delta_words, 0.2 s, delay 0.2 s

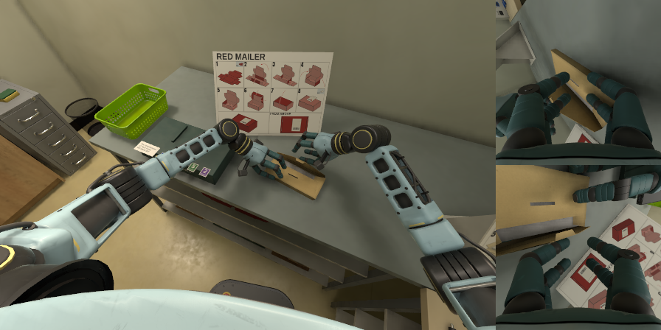R 181 512 424, -50 74 45, -65 -66 37, 24, tips 18 -19 131, 19 20 131, -19 20 131, -19 -20 131. L 99 556 370, 76 61 -24, -52 78 34, 24, tips 19 20 131, 19 -20 131, -19 -19 131, -19 21 131. Base. Head 10 54. Camera 1395, 0 81 58, 100 0 0

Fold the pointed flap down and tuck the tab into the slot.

R left 8 down 22 near 22 tipnear 5 cw 7 tipleft 7 open 1t501499501i500500500m500501500r500500499 L down 4 tipaway 0 open 2t500501500i500499500m500500500r500517502 B500500500
